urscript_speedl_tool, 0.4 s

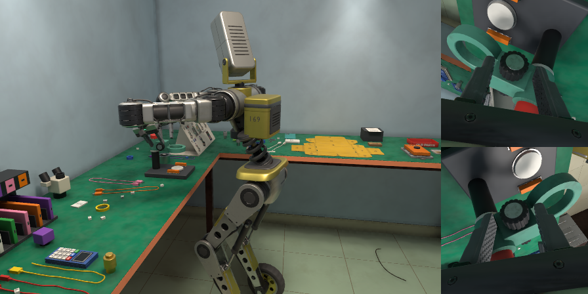R -276 372 1581, 12 84 -52, 95 -26 -20, 47. L -301 372 1468, 33 83 45, -94 26 21, 47. Base. Camera 540, 0 26 97, 100 1 0

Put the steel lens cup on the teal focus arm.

speedl(in_tool([0.006, 0.024, -0.144, 0.00, 0.00, 0.00]), a=5) # right
rq_move(147) # right
speedl(in_tool([0.001, -0.025, -0.144, 0.00, 0.00, 0.00]), a=5) # left
rq_move(147) # left
set_base([0.000, 0.000, 0.000])
